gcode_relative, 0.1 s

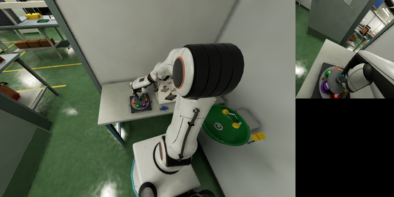R 507 58 97, 2 5 -100, 43 90 6, 2, tips 22 49 176, 23 82 178, 9 64 89, -15 61 79, -31 60 72. Base. Head -16 52. Camera 13 135 717, 58 -17 -79, -28 -96 0

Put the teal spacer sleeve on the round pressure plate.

G91 G1 X-0.1 Y-0.6 Z-2.4 A0.0 B0.0 C0.0 S0.0
